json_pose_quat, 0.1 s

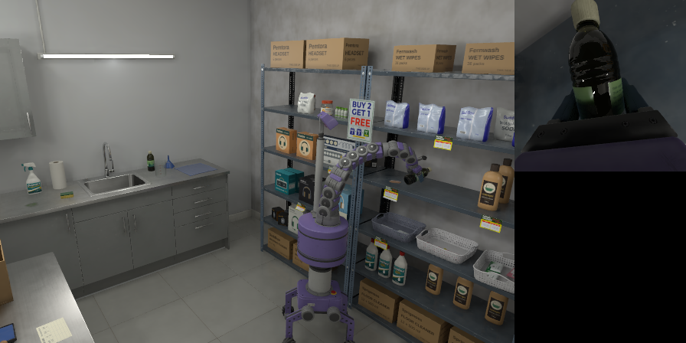R 648 139 1215, 45 38 -81, 45 -88 -16, 68. Base. Camera -312 -2328 2003, -6 95 -30, 100 6 0
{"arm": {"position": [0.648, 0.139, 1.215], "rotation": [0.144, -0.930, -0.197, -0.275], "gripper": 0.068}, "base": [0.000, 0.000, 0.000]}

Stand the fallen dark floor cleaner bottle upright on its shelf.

{"arm": {"position": [0.654, 0.130, 1.228], "rotation": [0.186, -0.898, -0.218, -0.334], "gripper": 0.062}}
